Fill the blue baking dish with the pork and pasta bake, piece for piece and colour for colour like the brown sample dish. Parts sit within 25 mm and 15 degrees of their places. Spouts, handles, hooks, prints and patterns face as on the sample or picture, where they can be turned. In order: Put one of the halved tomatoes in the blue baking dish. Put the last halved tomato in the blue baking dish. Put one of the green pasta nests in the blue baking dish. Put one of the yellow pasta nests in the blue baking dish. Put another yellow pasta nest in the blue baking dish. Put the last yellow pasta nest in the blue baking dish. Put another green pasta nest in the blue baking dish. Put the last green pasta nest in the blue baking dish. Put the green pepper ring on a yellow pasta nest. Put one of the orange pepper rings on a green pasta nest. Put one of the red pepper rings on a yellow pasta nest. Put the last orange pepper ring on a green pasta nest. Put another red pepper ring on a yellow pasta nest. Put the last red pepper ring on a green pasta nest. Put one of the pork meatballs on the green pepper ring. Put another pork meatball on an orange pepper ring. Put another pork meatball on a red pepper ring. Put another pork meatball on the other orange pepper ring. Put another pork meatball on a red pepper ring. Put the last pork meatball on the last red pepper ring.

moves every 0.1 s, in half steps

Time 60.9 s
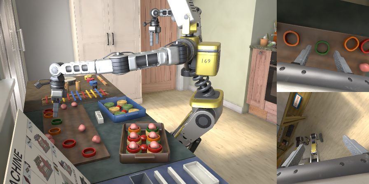C518 R529551690500600500539500592110e600499700 L398610517483598494469500595064e479550510

hold
L500532500500500500497
L501558498500500500496
L501552498
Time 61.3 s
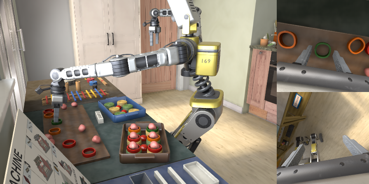C518 R529551690500600500539500592110e600499700 L398617517483598494469500595060e478553511

L500528500500500500497
hold
L500504500500498500497
hold
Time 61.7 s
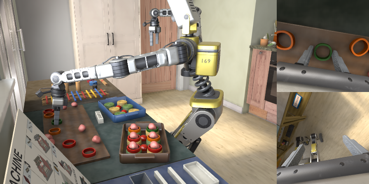C518 R529551690500600500539500592110e600499700 L398621517483598494468500595054e478555512

L500500500500500500497
hold
L500500500500500500497
hold
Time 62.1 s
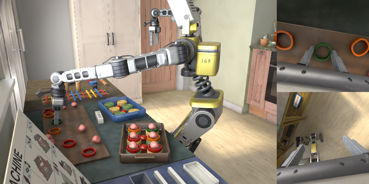C518 R529551690500600500539500592110e600499700 L398621517483598494468500595049e478555512

L500500500500500500497
L501494502
L507470506500502500497
L517446513500504500500
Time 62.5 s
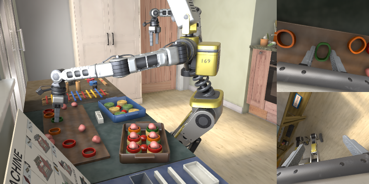C518 R529551690500600500539500592110e600499700 L399616518483598494469500595043e479553511

L539444530500510500500
L561458547500518500500
L575476558501522498500
L581490564501522498500
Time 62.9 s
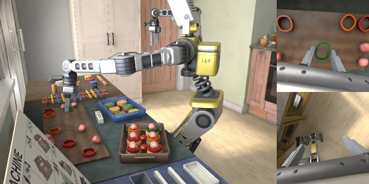C518 R529551690500600500539500592110e600499700 L412608528483598496482501598043e485549498

L585498567501522498500
L584502569502522499500e521490471
L584502569502522499500
L584500569500522500500
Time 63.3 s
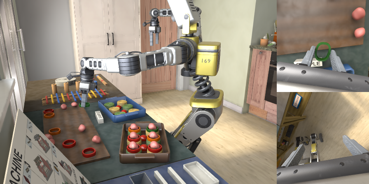C518 R529551690500600500539500592110e600498700 L430608543482598500498500600043e490547492

L583502566500522500500
L583502566501522498500
L583502566501522498500
L584500569501522498500
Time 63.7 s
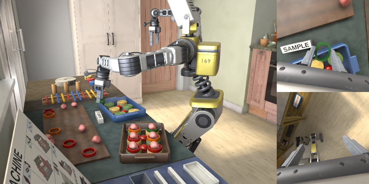C518 R529551690500600500539500592110e600498700 L448609557482598502514500599043e490548491

L584500569501520498500
L583500566501520498500
L583506566500522500500e476500531
L579512563500522500500
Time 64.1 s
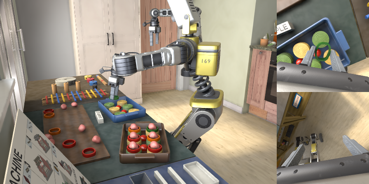C518 R529551690500600500539500592110e600499700 L466609572483598505530500595043e486549497

L564522552501518498500
L544534536501512498500
L522534517
L509526505
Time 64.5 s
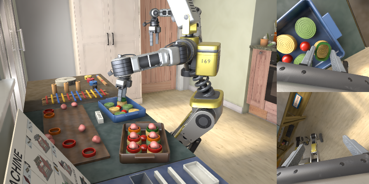C518 R529551690500600500539500592110e600499699 L474615578484598506537500593043e482552503

L500514500
hold
hold
hold
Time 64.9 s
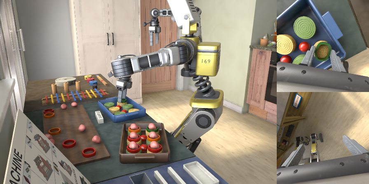C518 R529551690500600500539500592110e600499699 L474617578484598506537500593043e482552503

L500500500500500500521
hold
hold
hold
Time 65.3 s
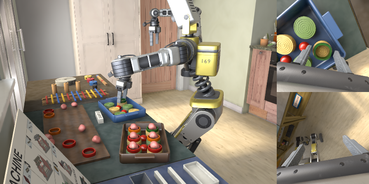C518 R529551690500600500539500592110e600499699 L474617578484598506537500593064e482552503

hold
hold
L494472492
L483450480500498500500
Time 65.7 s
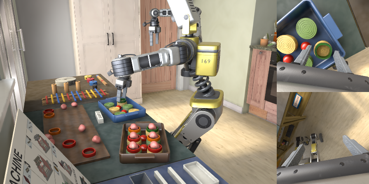C518 R529551690500600500539500592110e600499699 L473613577484598506537500593064e482552503

L463454456500494500500
L445472432500490500500
L434486420500488500500
L433496417500488500500
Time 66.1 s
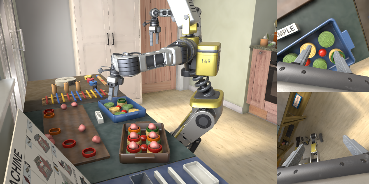C518 R529551690500600500539500592110e600499700 L461607563484598505530500596064e489548492

L434500420500488500500
L433500417500488500500e534492464
L433500417500490500500e527490473
L433500417498490501500e520492481
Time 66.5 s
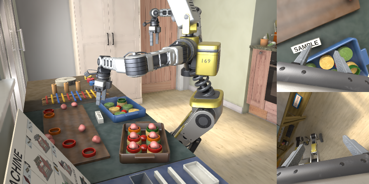C518 R529551690500600500539500592110e600498700 L447607545483599504522500598064e497547484

L434500420499488502500
L435500418500488500500
L435500418500488500500
L432500419499488502500
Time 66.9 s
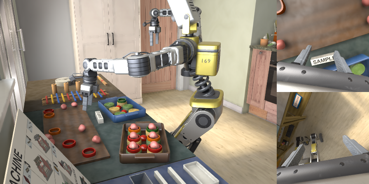C518 R529551690500600500539500592110e600498700 L433607527483599503513499599064e499546482

L432500419499488502500
L434500420500488500500
L434500420498488499500
L435500418498488501500
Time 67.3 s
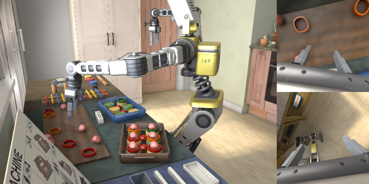C518 R529551690500600500539500592110e600498700 L419607509483599501504500600064e496547484

L433500417499488502500
L434502420499490502500
L445512434499492502500
L458522450498494499500
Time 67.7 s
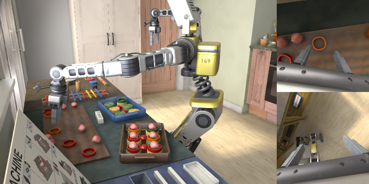C518 R529551690500600500539500592110e600498700 L406609493483598500497499600064e489549493

L476518474498496499500
L492506493
hold
hold
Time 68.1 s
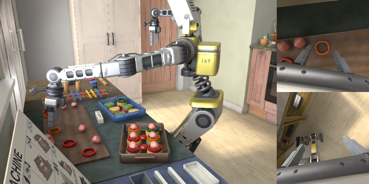C518 R529551690500600500539500592110e600498700 L404611491483599499496500600064e485550497

L498532499499500502497
L499558498500500500496
L500552500
L499528502
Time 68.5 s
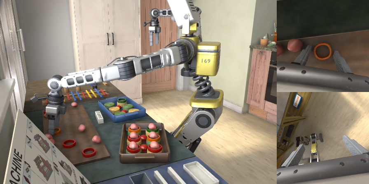C518 R529551690500600500539500592110e600498700 L404620491483599499496500600064e484554500

L500510500
hold
L500500500500500500497
hold
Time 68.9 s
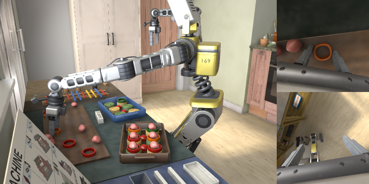C518 R529551690500600500539500592110e600498700 L404620491483599499496500600057e484554500

L500500500500500500497
hold
L500500500500500500497
hold
